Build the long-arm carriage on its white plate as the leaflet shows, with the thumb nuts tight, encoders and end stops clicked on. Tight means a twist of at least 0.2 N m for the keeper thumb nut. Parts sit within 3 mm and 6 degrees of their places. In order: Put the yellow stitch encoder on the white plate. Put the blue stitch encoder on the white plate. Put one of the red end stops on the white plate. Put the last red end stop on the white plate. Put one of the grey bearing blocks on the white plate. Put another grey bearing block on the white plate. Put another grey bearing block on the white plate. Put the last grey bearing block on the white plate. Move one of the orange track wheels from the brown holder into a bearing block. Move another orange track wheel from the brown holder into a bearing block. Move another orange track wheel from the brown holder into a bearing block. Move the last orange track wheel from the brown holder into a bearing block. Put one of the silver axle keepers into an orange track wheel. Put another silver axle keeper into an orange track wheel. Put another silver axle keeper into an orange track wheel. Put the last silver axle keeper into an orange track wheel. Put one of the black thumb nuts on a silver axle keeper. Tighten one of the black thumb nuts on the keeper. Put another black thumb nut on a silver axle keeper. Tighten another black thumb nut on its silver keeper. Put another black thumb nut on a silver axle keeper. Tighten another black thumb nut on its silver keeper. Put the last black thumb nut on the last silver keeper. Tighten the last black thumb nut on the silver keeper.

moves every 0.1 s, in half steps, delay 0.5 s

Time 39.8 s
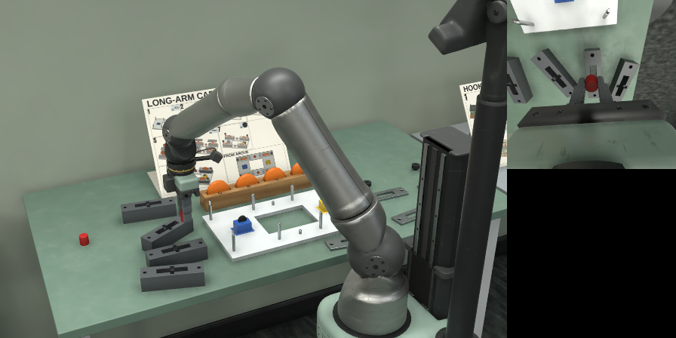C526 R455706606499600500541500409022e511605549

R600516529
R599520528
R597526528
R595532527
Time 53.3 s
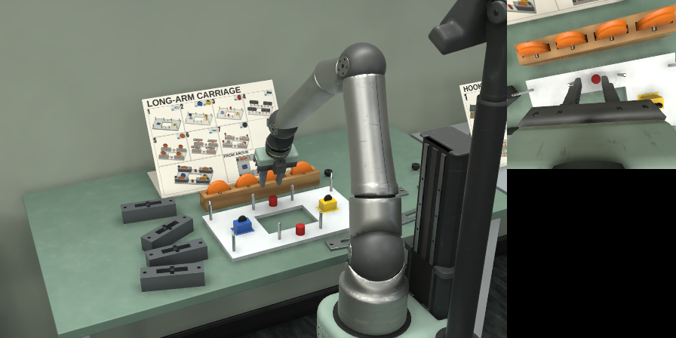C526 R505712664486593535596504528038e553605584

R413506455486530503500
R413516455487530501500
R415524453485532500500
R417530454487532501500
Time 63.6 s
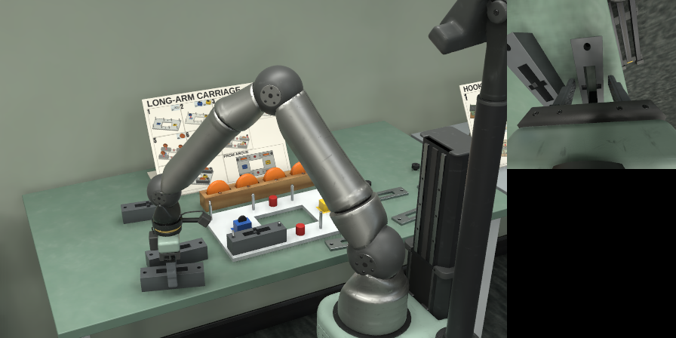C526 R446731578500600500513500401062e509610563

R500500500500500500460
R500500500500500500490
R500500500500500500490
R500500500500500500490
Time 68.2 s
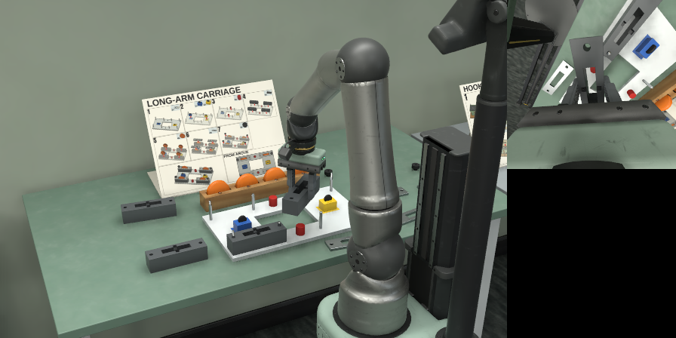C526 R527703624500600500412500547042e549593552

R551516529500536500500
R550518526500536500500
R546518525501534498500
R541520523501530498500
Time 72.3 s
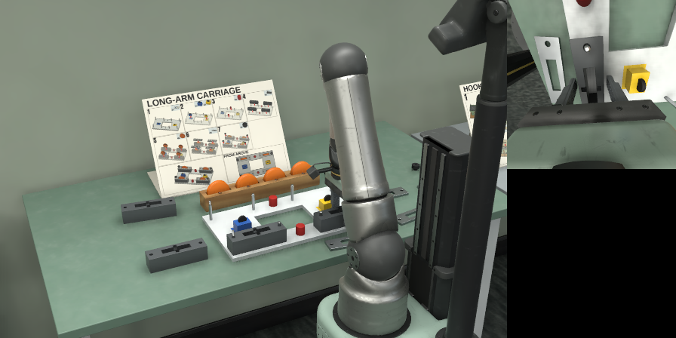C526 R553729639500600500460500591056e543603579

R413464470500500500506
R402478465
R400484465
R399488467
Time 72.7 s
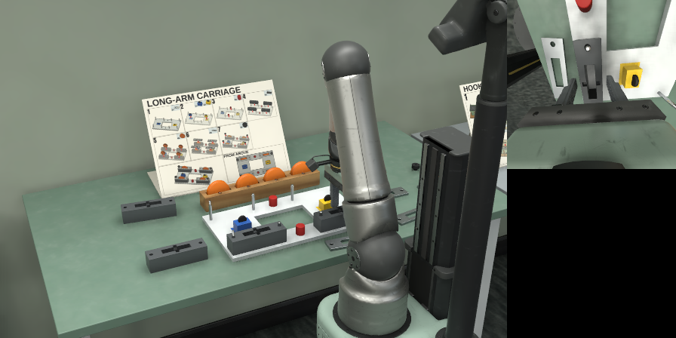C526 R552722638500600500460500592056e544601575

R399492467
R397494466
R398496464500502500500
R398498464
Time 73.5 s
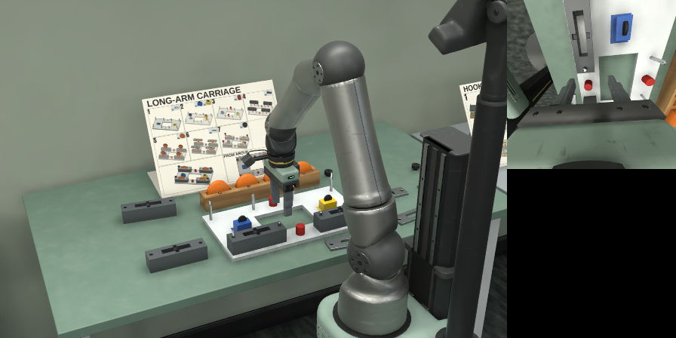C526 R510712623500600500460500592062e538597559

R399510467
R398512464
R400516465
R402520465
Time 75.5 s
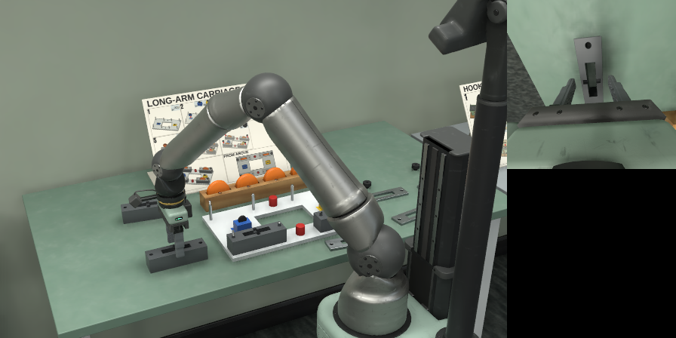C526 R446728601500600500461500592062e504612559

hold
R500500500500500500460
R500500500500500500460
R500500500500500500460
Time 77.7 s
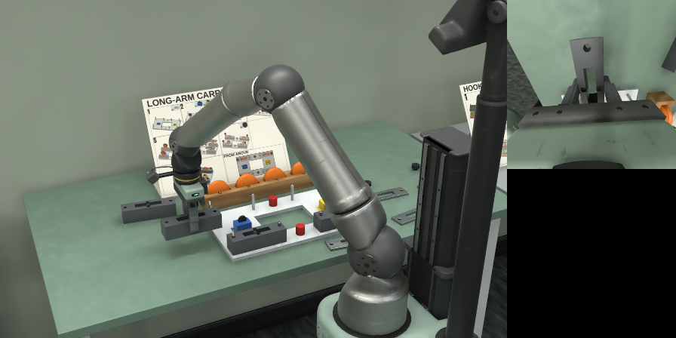C526 R456717616500600500461500592042e510609563

R551492578
R544504567
R534514550
R518510526
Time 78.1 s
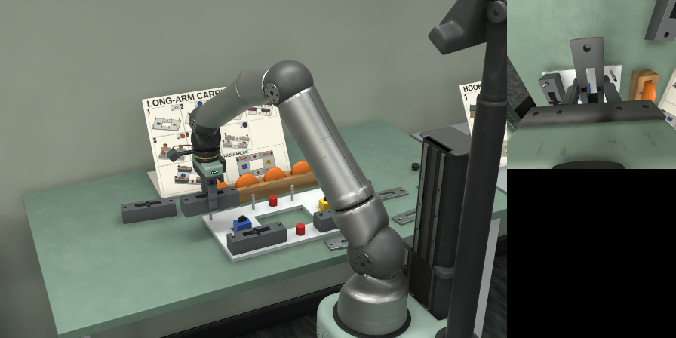C526 R467711634500600500460500592042e515609570

hold
hold
R498502499
R499510502
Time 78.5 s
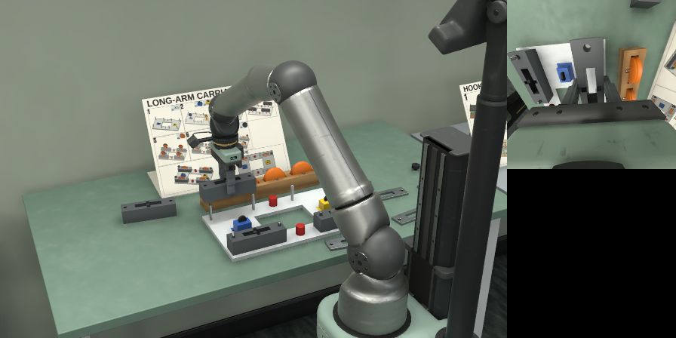C526 R478711650500600500460500592042e517612578

R500524500
R500534500
R500528500
R500516500
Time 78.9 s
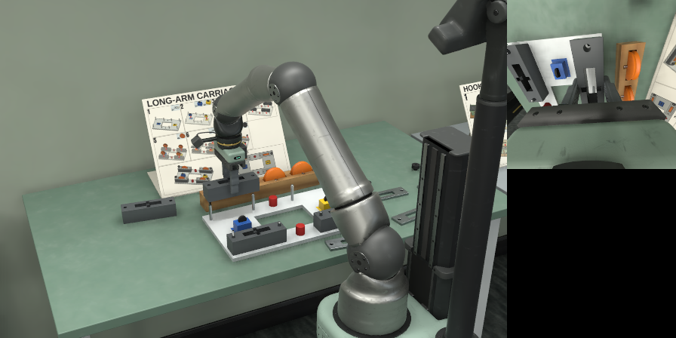C526 R479712652500600500460500592042e517613581

hold
R500500500
hold
hold
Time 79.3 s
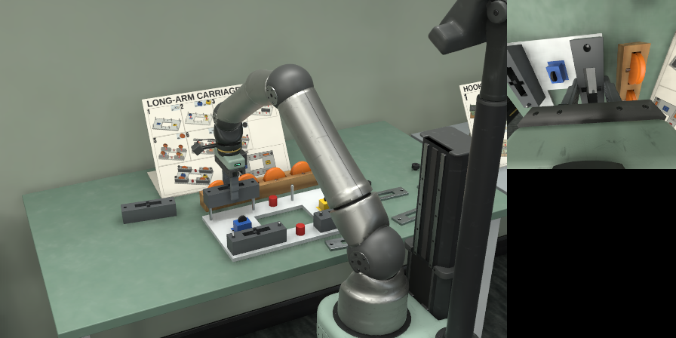C526 R479718652500600500460500592042e516615582

R500520500
R500542500
R500542500
R501528498
R501518498
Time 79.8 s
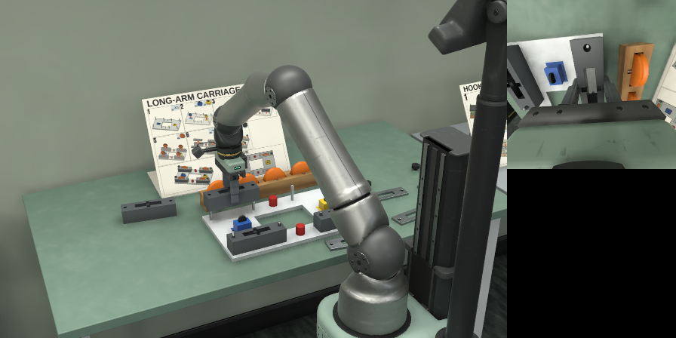C526 R479719652500600500460500592042e515616583

R498510499
R500504500
R500500500
hold
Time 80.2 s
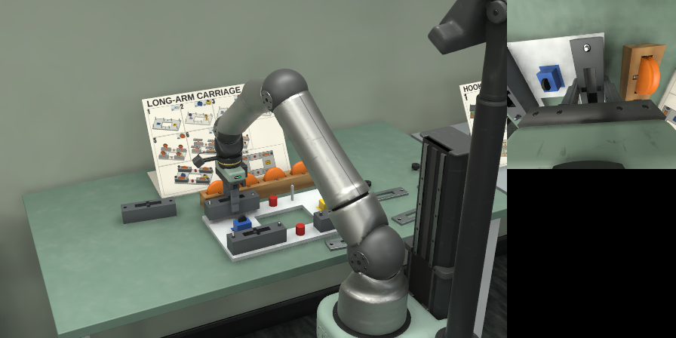C526 R479727652500600500460500592042e514618585

hold
hold
R500502500500500500514
hold
hold
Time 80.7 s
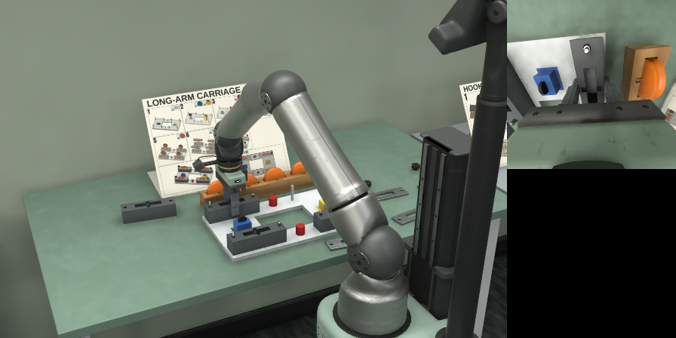C526 R479729652500600500460500592042e513619586

hold
R500494500
R498466499e516486493
R492438499499500502500
R464434503499504504500
R430444509499506504506
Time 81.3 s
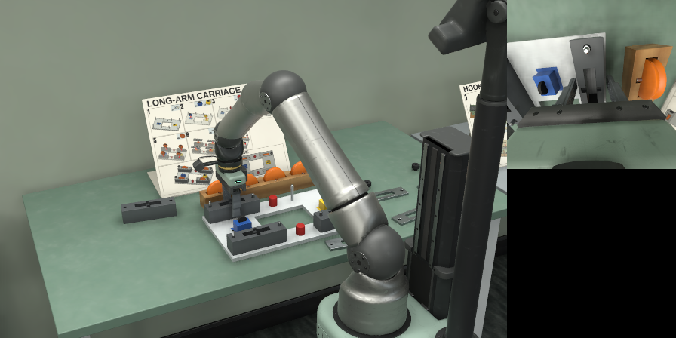C526 R479729652500600500460500592056e513620586

R410464510498506506500
R404478509498506506500
R399488510498506506500
R397496511500506506500
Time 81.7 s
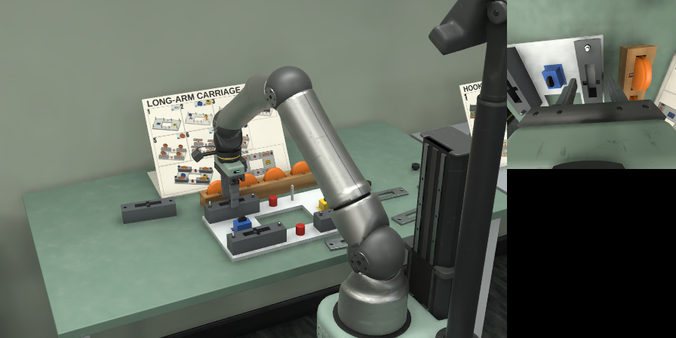C526 R477720652499600500460500592056e515617584

R399502511499506508500
R399510511497508507500
R401518510498508506500
R406528510500506506500
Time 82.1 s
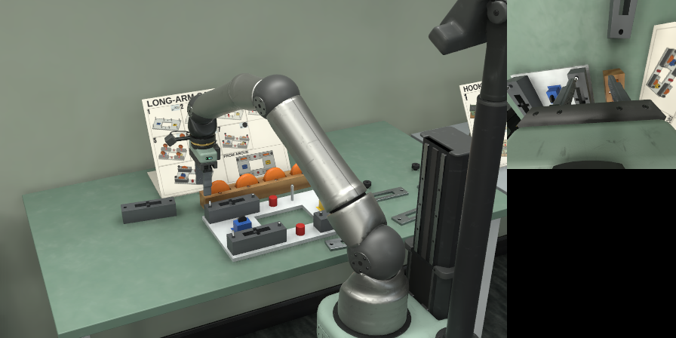C526 R457712654495600498465500594062e509621585

R426536507500504506500
R450540506498504506500
R475524503
R492508503
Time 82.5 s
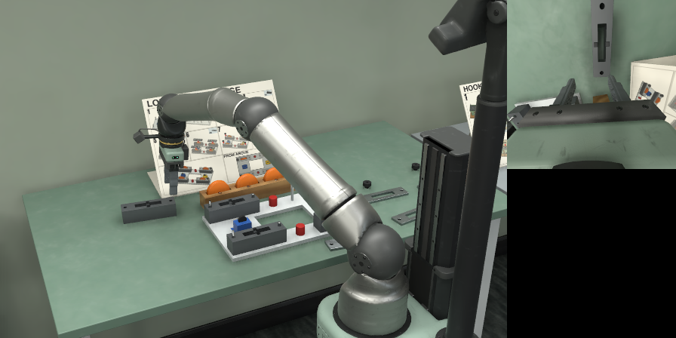C526 R434713657491599497470500595062e499636590

hold
hold
hold
hold
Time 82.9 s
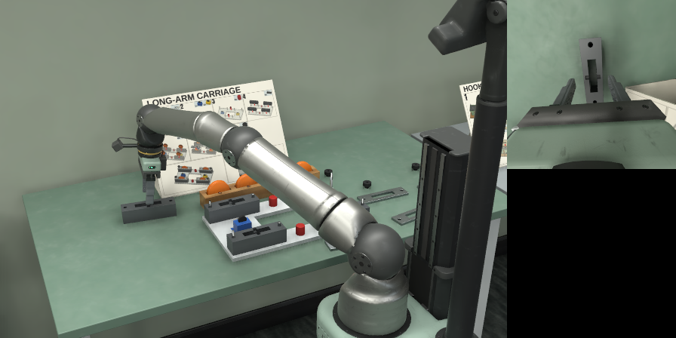C526 R420721658487599496473501596062e490655595

R500528500
R500552500
R500548500
R500528500
R500516500
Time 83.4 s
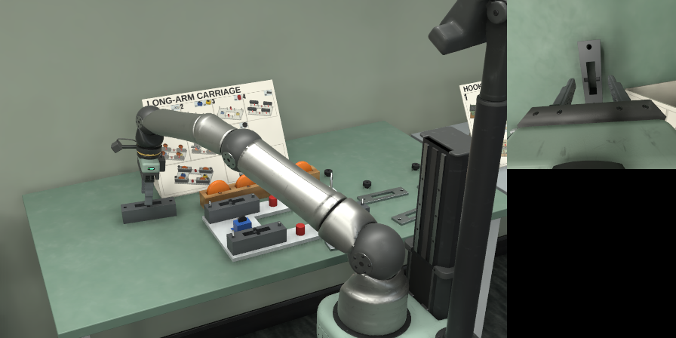C526 R419721658487599496473500596062e490657596

R500512500
hold
hold
R500500500500500500460
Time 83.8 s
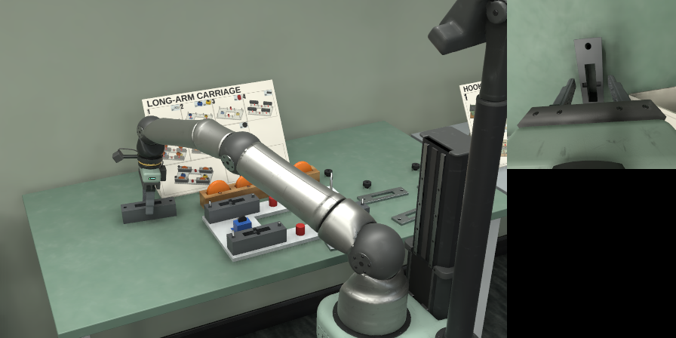C526 R419729658487599496473500596062e489659596

R500500500500500500460
R500500500500500500460
hold
hold
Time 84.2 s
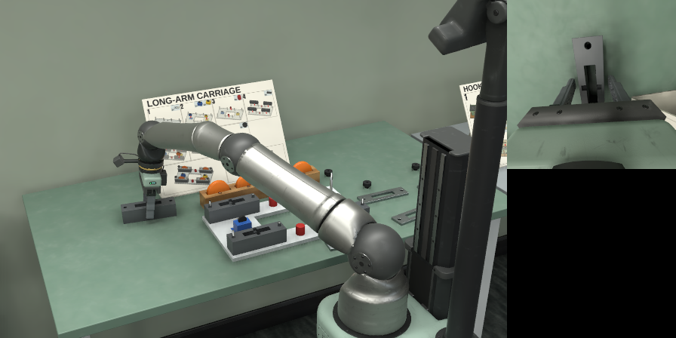C526 R419732658487599496473500596062e489659596

R500500500500500500460
R500500500500500500490
R500500500502500501490
R500500500502500501490
R500500500500500500500
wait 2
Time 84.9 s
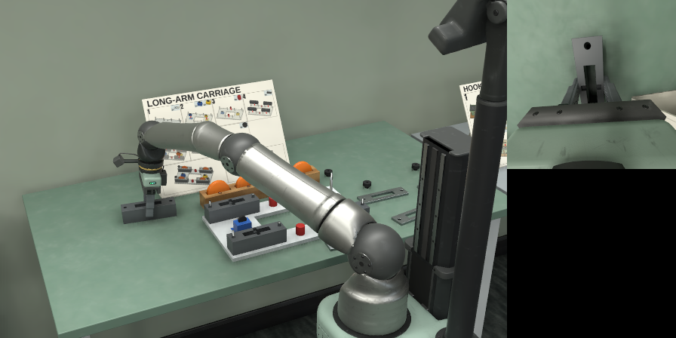C526 R419732658487599496473500596042e489659596

R508466501
R518432503500498500500
R540416507
R563426510500498500500
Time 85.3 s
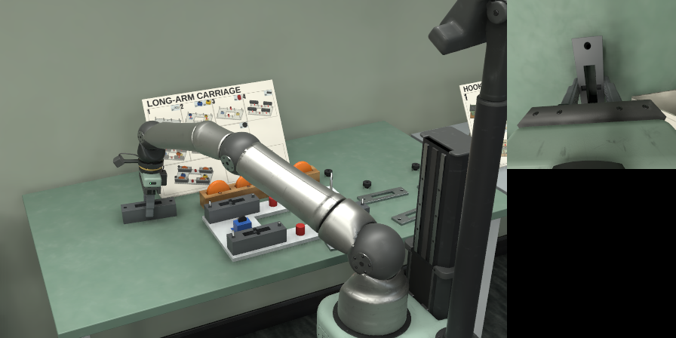C526 R419732658487599496473500596042e489659596

R581436513500496500500
R589450514500496500500
R595464516498496499500e555434496
R595470514e556442499
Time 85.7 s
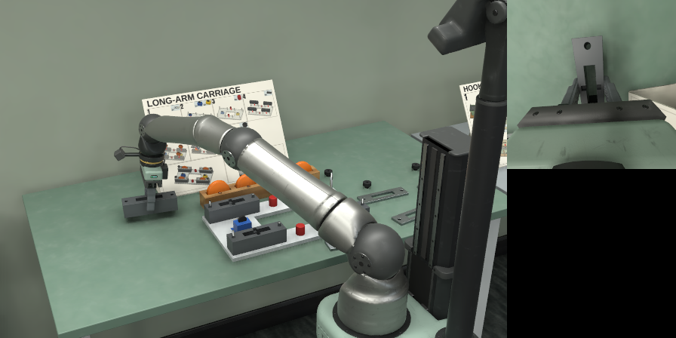C526 R421725658486599496473500596042e491654595

R599476516501496498500
R597480515
R599484516500496500500
R601490516
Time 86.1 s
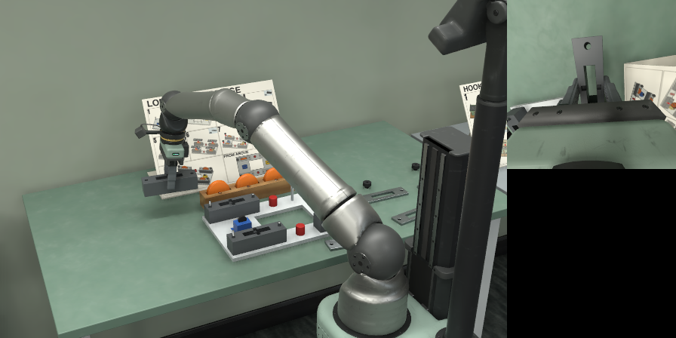C526 R438711661486599496470500596042e501636593

R601492516498498499500
R601494516498496499500
R601498516500496500500
R601500516
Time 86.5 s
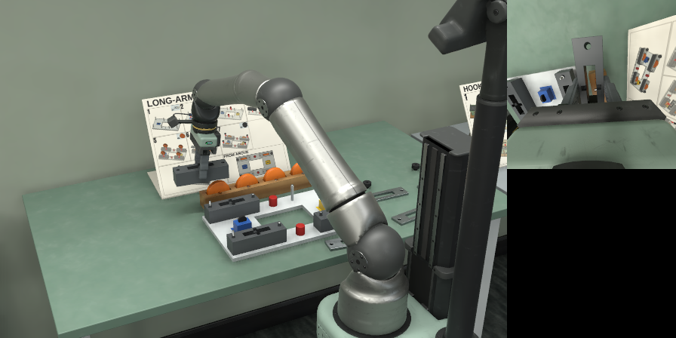C526 R460706665487599496468499595042e513624592

R599502516500496500500e546488508
R601504516e546492510
R601506516500498500500e541494510
R599510516501496498500e538498513
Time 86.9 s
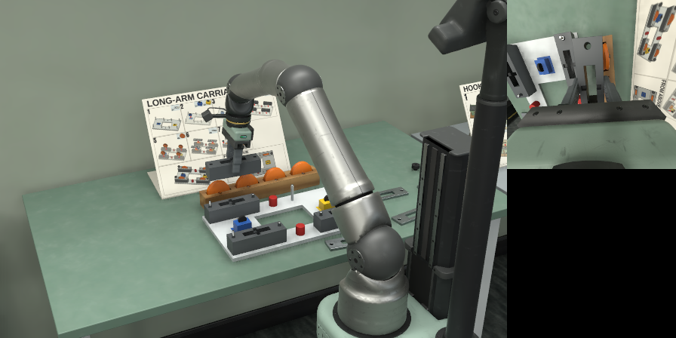C526 R483704668486599495465500594042e523618592

R598514517
R595516516500498500500
R581520513500498500500
R561522509500498500500
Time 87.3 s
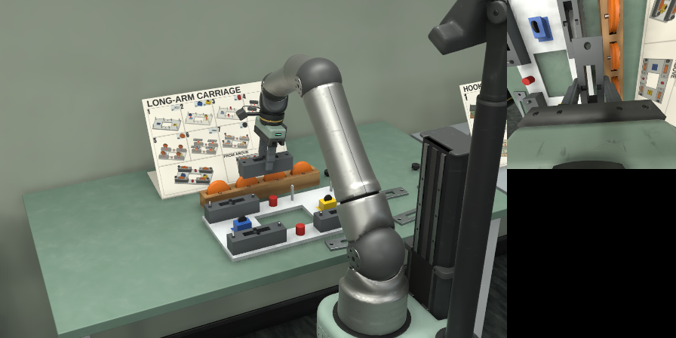C526 R506705672486599495463500593042e533615593

R533514504
hold
hold
hold
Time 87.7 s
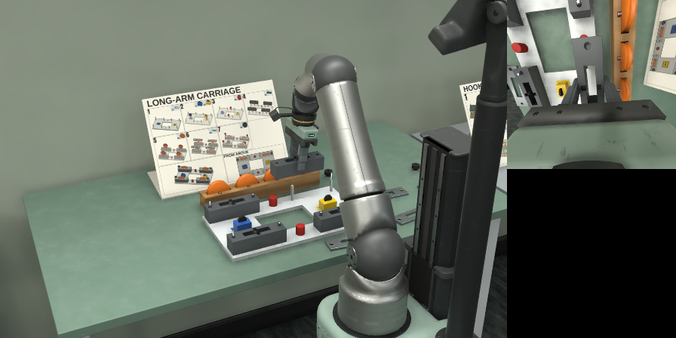C526 R527708676487599495461500592042e541615596

R500502500
R498510499
R498524499
R498532499
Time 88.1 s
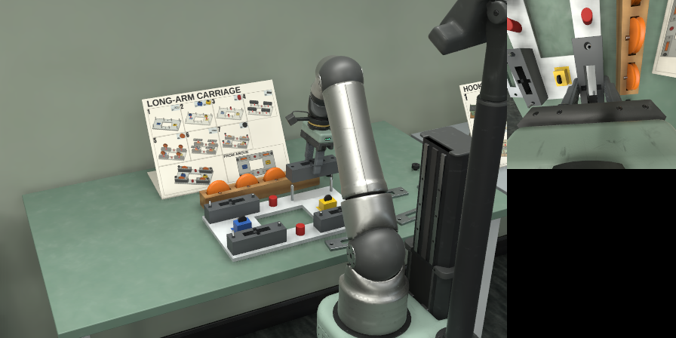C526 R536711677487599495460500592042e544616598

R500526500
R498516499
R498508499
hold
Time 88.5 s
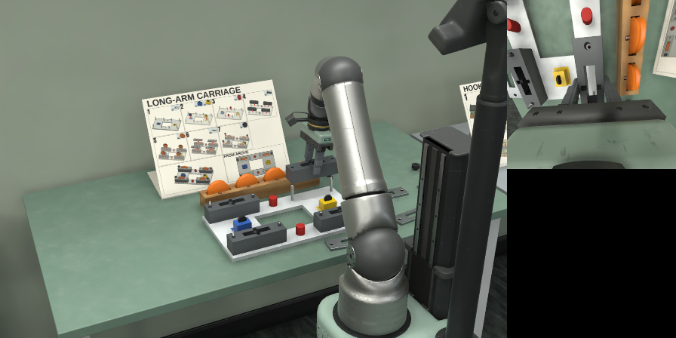C526 R536713677487599495460500592042e544617598

hold
hold
R498520499
R498542499
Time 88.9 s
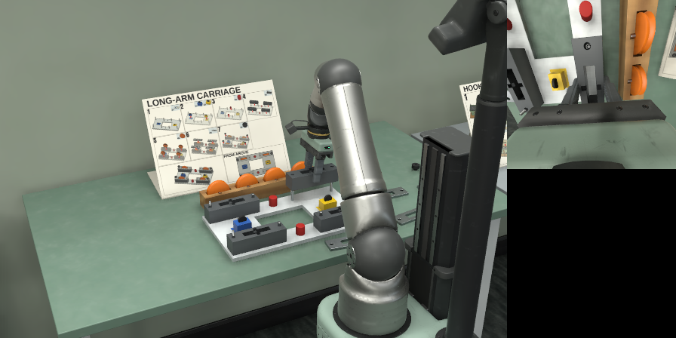C526 R536718677487599495460500592042e544618600

R498542499
R498528499
R498518499
R498512499
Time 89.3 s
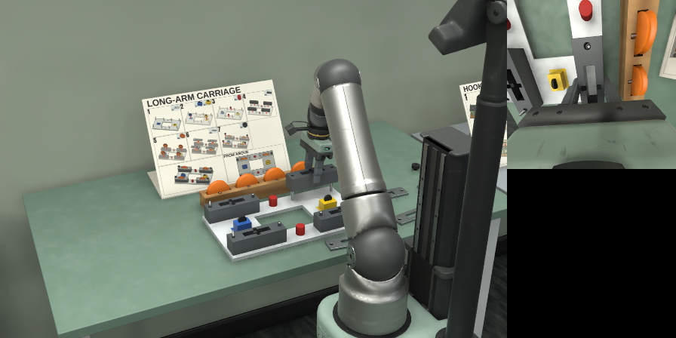C526 R536719677487599495460499592042e544618600

R498504499
hold
hold
R498502499499500502514
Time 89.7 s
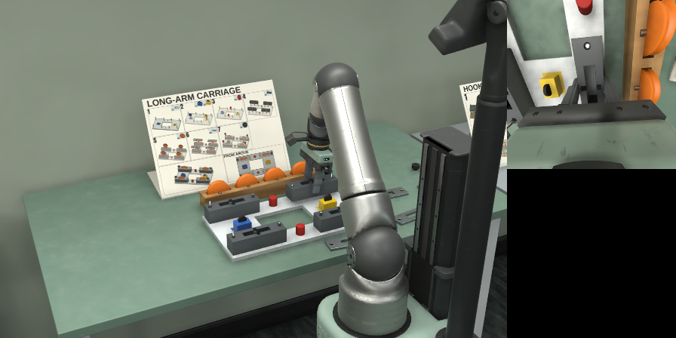C526 R536727677487599495460500592042e543621603

hold
hold
hold
R500482500
R500452500
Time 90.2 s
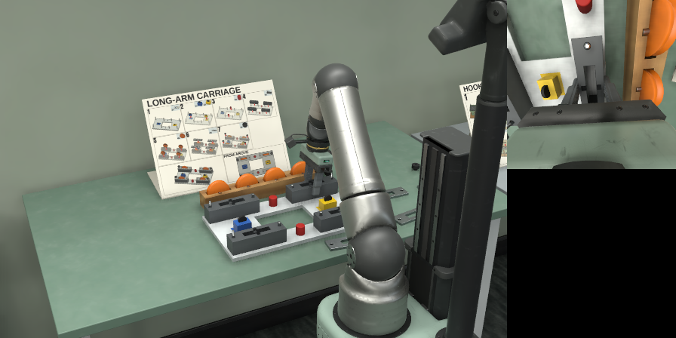C526 R536728677488599495460500592042e543622604

R498434516501500498500e505484487
R490436546503498493500
R485448569504498489476
R478460582505498487500
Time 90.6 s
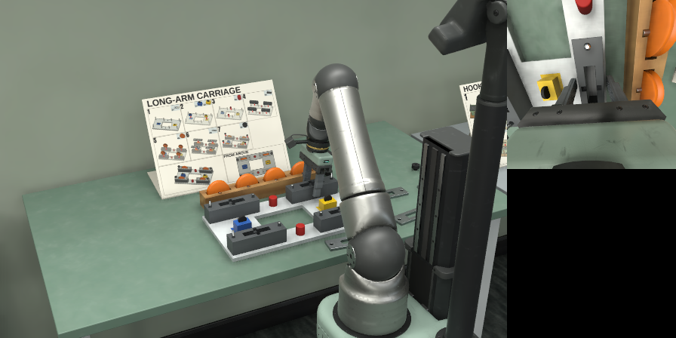C526 R535729677487599495460500592056e543622604

R482480579505498487500
R484504567504500489500
R490514546505500493500
R496510520
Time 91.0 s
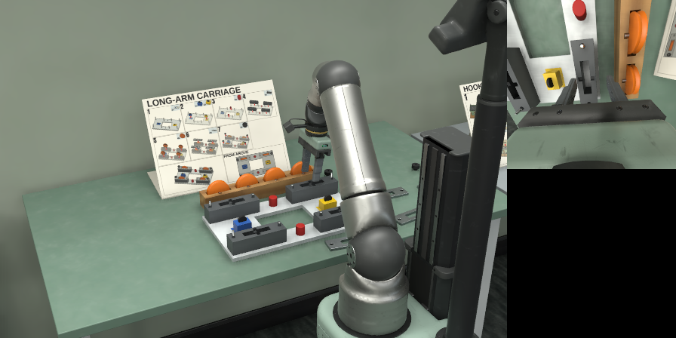C526 R535716682490599496459500591056e543620602

hold
R500500500500500500500
hold
hold
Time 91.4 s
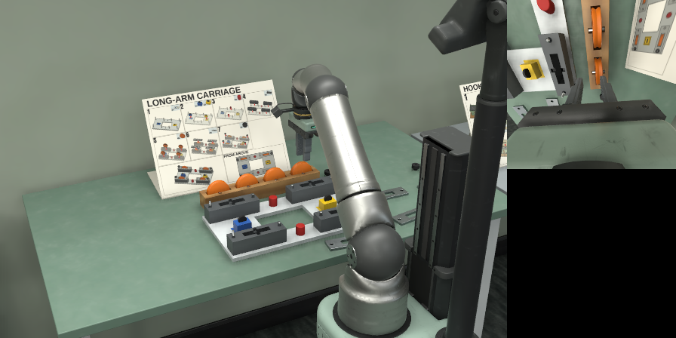C526 R531711699499600499458500591032e538632611

R500526500
R498548499
R498544499
R500526500
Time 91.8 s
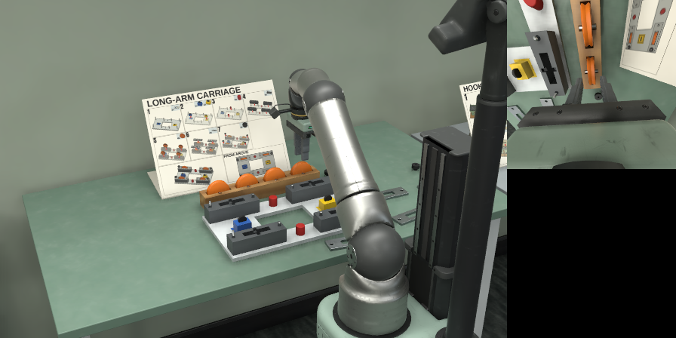C526 R530712701500600500458500591032e537635613

R500518500
R500512500
hold
hold
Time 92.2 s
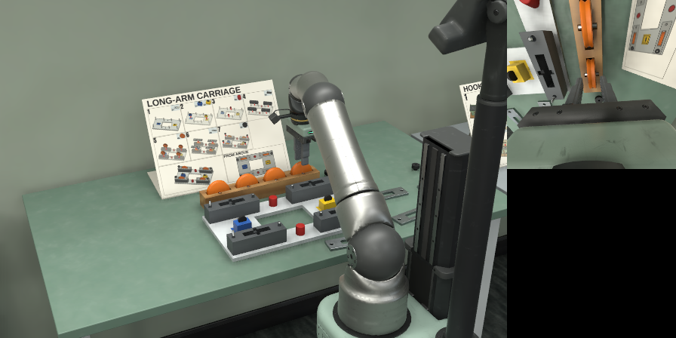C526 R530718701500600500458500591032e537637614

R500500500500500500468
hold
hold
hold
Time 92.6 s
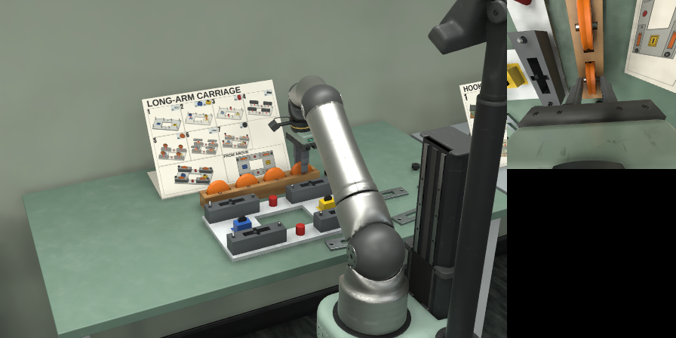C526 R530722701500600500458500591032e536638615

hold
hold
R500466500
R501434496
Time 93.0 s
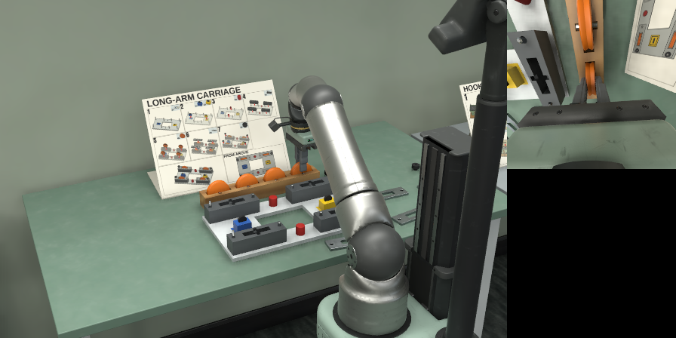C526 R530722701500600500458500591015e536638615

R508424475
R513436451
R519456426500502500500
R523482410e515422431
R521508420
R517522440
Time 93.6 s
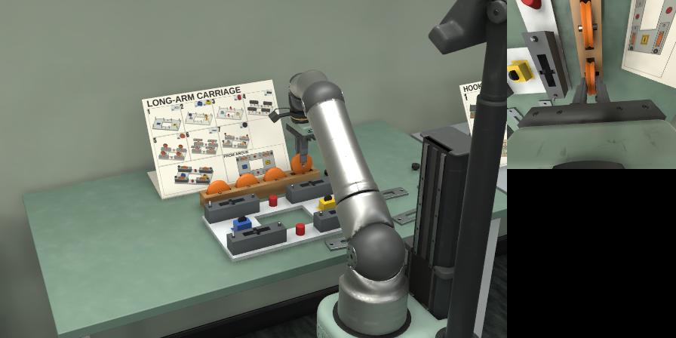C526 R530713700500600500458500591015e537635613

R508518469
R504506491
hold
hold
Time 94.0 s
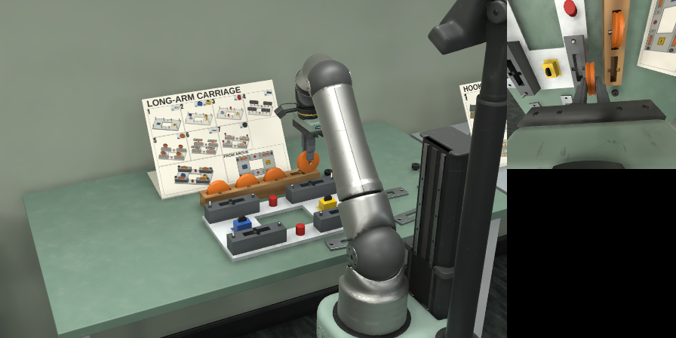C526 R535706683500600501459499591015e539619599

R498506499
R498516499
R498532499
R500546500
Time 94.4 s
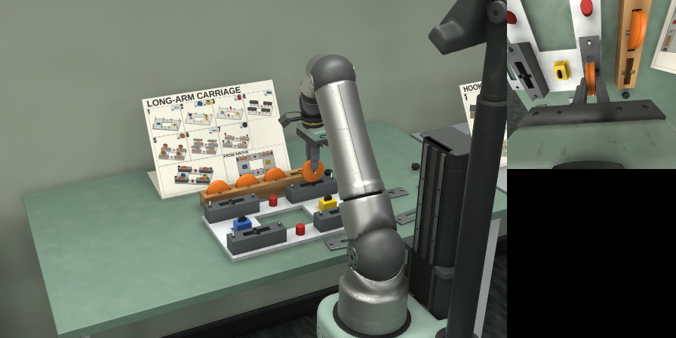C526 R536709677500600500459500591015e540614594

R500542500
R500530500
R500520500
R500512500
